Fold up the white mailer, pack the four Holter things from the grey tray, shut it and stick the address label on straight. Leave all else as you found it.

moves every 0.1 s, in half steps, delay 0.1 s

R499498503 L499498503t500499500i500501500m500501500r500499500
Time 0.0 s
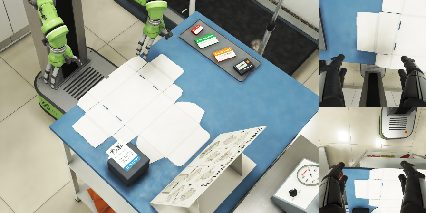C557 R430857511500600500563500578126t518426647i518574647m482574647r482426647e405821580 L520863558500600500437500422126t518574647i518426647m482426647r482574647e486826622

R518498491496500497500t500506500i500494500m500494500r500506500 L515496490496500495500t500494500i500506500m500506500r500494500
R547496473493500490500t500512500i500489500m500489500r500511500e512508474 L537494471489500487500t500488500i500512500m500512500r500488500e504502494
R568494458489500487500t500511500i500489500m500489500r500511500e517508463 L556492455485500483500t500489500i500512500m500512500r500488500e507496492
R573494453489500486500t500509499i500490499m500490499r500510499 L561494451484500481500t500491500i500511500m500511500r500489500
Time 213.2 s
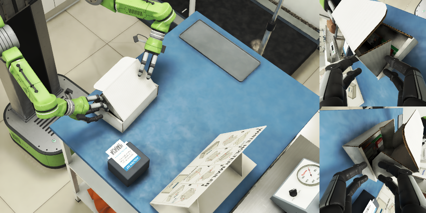C557 R470867475570561535555421528024t518480647i518520646m482520647r482480646e379814513 L512862518472567431502572569055t519535647i518464647m482465647r482534646e458820591

R496496497t500497500i500503500m500502500r500497500
R494482470t500492500i500510500m500508500r500492500 L498504501i500505499
R493468444499502503500t500487500i500518500m500513500r500487500 L498508501
R492462446502512513500t500484500i500519500m500517500r500483500 Li500506499
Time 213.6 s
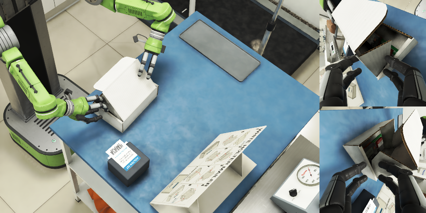C557 R469866473571561535555421528030t518477647i518523646m482522647r482477646e380814512 L512862518472567431502572569055t519535647i518464647m482465647r482534646e458820592

R492468470503526525500t500483500i500517500m500518500r500482500
R492472497503536538500t500482500i500516500m500519500r500481500 L498500501i500505500
R493472512502544546500t500485500i500513500m500516500r500484500
R494472519504546549500
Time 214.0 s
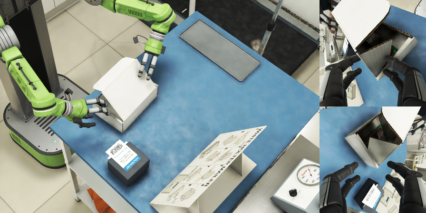C557 R468860465565572526570431517072t518456647i518544647m482543647r482457647e381810511 L512863517472567431502572569054t519535647i518465646m482465647r482534646e458820592

R494474519504548549500e513476509
R494476516506548548500e523484498
R494478514506548548500e535488490
R495476513506548548500e547482482
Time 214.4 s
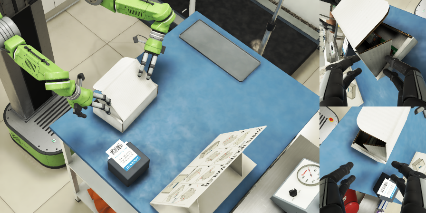C557 R466855469542590510590459488089t518447647i518552647m482553647r482447647e383805514 L511863518472567431502572569054t519535647i518465647m482465647r482534646e458820591

R494476516505548551500e558476478
R495476518504546549500e564464476 Le500500500
R499478521505544547500e566454479 Le500504500
R511484537504536536500
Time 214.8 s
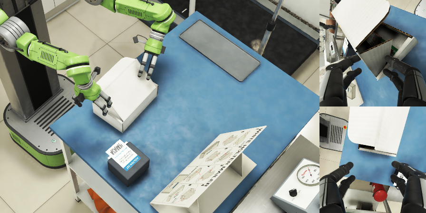C557 R464851471511599503589491456090t518447647i518552647m482553647r482447647e393800511 L512863518472567431502572570054t519535647i518465647m482465647r482534646e458820591

R527490556503524525500 Li500504500
R541498576502512513500 Lt499499501
R551500586
R550504585
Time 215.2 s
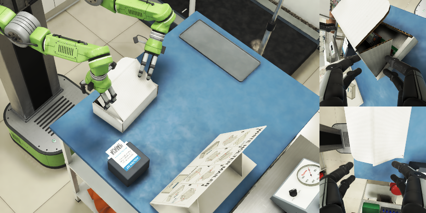C557 R469849482493600505580509440090t518447647i518552647m482553647r482447647e403793510 L512863518472567431502572570054t518535647i518465647m482465647r482534646e458821592

R544506577
R536506565 Lt500500499
R527506551
R512504530 Lt501500499
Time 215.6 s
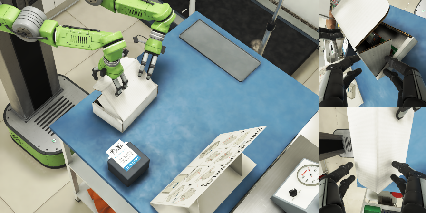C557 R478850498492600505579509440090t518447647i518552647m482553647r482447647e409791515 L512863518472567431502572570054t518535647i518465647m482465647r482534646e458821592

R503500510
hold
hold
hold
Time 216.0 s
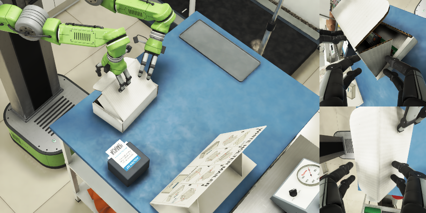C557 R480851501493600505580509440090t518447647i518552647m482553647r482447647e410791516 L512863518472567431502572569054t519535646i518465647m482465647r482534646e458821592

hold
R497500499
R496500497
Lt500499500
hold
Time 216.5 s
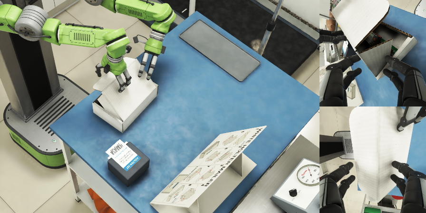C557 R480851501493600505580509440090t518447647i518552647m482553647r482447647e410792516 L512863518472567431502572569054t519535646i518465647m482465647r482534646e458821592

Li500504499
hold
R496502502t500507500i500495500m500495500r500506500
R495506503t500512500i500489500m500490500r500511500
R495508503t500512500i500488500m500489500r500512500
R497504499i500501500m500502500r500512500
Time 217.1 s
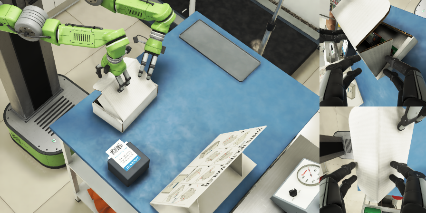C557 R480852501493600505580509440075t518455647i518547647m482547647r482454647e409792516 L512863518472567431502572570053t519535647i518466646m482465647r482534646e458821592

R501502497r500512500 Li500502500
R503500496t500491500r500512500 Li500499500
R505500496t500495500i500491500m500491500r500505500 Li500498500
R505498496t500499499i500486499m500486499r500505499
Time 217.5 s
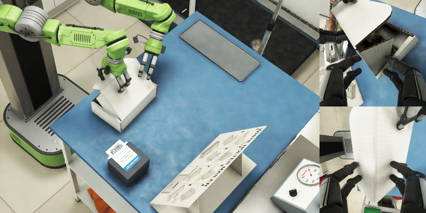C557 R481852501493600505580509440078t518455647i518549647m482550647r482465647e410792516 L512863518473567431502572570052t519535646i518467646m482465647r482534646e458821592

R505498496t500505499i500486499m500486499r500505498 L501494506i500499501
R503500496t500506499i500488499m500489499r500508498 L511486517
R499504498498500496500t500506500i500490500m500491500r500509499 L526478534
R496506500493500490500i500492499m500493499 L543478552
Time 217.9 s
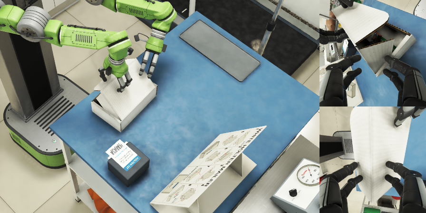C557 R482852500493600505579509440062t518459646i518537646m482537646r482467646e411792515 L513861520473567431502572570053t519535646i518465647m482465647r482534646e458820592

R495508503489498486500r500507499e467532514 L556480564
R493510503487498482500i500495499 L561480570t500501500
R495512503487500482500r500505499 L561482570
R496512502487500482500m500498500 L563482570
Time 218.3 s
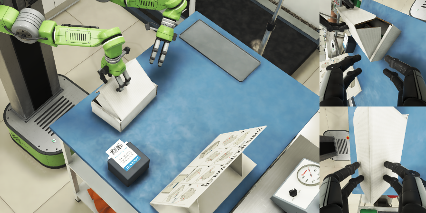C557 R482854500504600498580496440055t518462646i518533646m482533646r482470645e405797517 L525857533473567431502572569054t519535646i518465647m482465647r482534646e465818594

R496514502487500482500i500497500 L549486554
R494514501486500480500 L525492528
R496512500486500480500t500506499i500492499m500493499r500509499
R496510500487500482500
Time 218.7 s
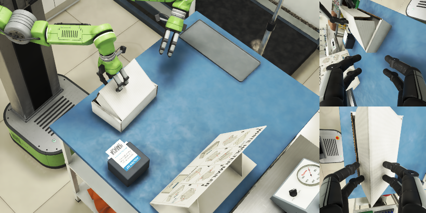C557 R482856500516598488578480441052t518463646i518531646m482531646r482471645e397802520 L533856543472567431502572569054t519535646i518465647m482465647r482534646e474813597

R496510500485500483500m500494500
R496510500485500483500t500502500
R497508499489498486500i500496500
hold
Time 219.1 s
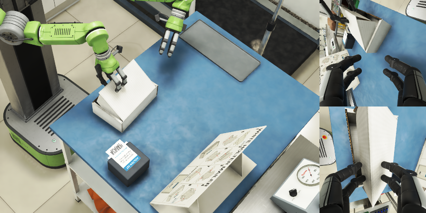C557 R482858500527594479575465444042t518469646i518527645m482527646r482475645e389807523 L533855542472567431502572569054t519535646i518465647m482465647r482534646e474813597

R497504499498500496500r500505500
hold
hold
L497498499
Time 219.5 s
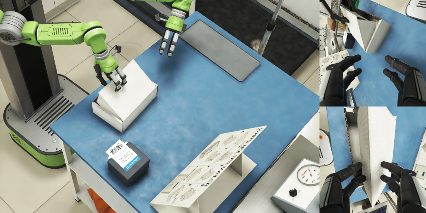C557 R482858500530593478574463444042t518469646i518526646m482527646r482476645e387808523 L533855542472567431502572570054t519535646i518465647m482465647r482534646e474813597

hold
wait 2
L497498495
hold
hold
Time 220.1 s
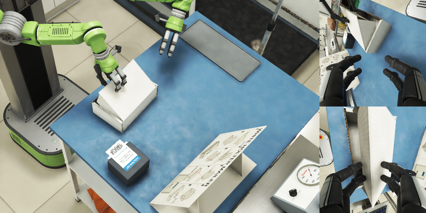C557 R482858500530593477574463444042t518469646i518526646m482527646r482476645e387808523 L533855542472567431502572570054t519535646i518465647m482465647r482534646e474813597

hold
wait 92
R495516503492500488500
R489528505482500477500i500499500m500500499r500502500
R484536508478500473500i500502500m500503500r500497500
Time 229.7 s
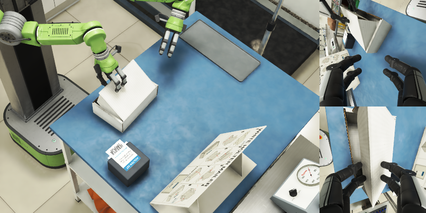C557 R482859500532592476573460445041t518469646i518526646m482527646r482476645e385809524 L533855542472567431502572570054t519535646i518465647m482465647r482534646e474813596

R486532507481500476500t500499501i500505501m500505501r500493501
R489524505496500491500i500505501r500492501
R495510503510500511500i500504501m500503501r500494501
R501498497522500527500m500502501r500496501
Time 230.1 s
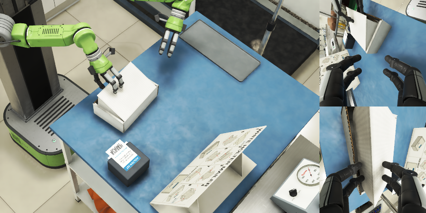C557 R480865501544583467567445450047t518468646i518531646m482531646r482470646e375814525 L533855542473567431502572569054t519535646i518465647m482465647r482534646e474813596

R501494497528500535500t500501500i500502500
R502492499530500539500r500499500
R500492500531500541500r500501500
R497494499531500541500i500499500m500499500r500502500
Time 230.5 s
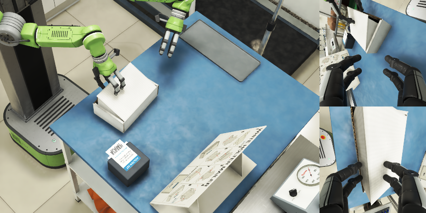C557 R480864502525595481576469443050t518468647i518533647m482534647r482466647e388809523 L533855542472567431502572570054t519535646i518465647m482465647r482534646e474813596

R496500500529498537500m500498500
R494514501524498531500i500498500m500496499
R492526502518500523500
R491534504511500514500m500495499
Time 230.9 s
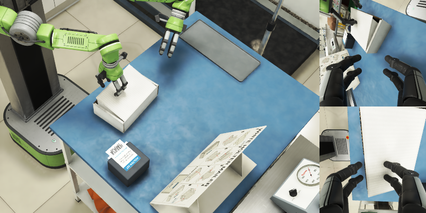C557 R479865502500600500580500440049t518468647i518533647m482535647r482468647e403801518 L533855542473567431502572570054t519535646i518465647m482465647r482534646e474814596

R493532503507500510500i500498500
R494520501m500499500
Rm500501500
hold
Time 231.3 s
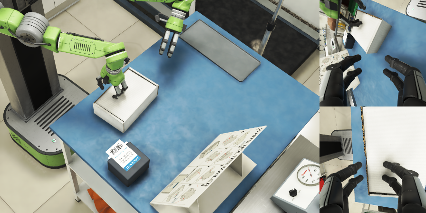C557 R478870503492599506580510441048t518468647i518532646m482530646r482468647e408801516 L533855542473567431502572570054t519535646i518465647m482465647r482534646e474814597

hold
R495480498500500500500t500505500i500495501m500496501r500506500 L511500495508504476500t500495500i500505500m500505500r500495500
R495456489496502495500 L523502489518506451500
R500448458483502479500t500505500i500495500m500495500r500506500 L529502486523508438500t500495500i500506500m500505500
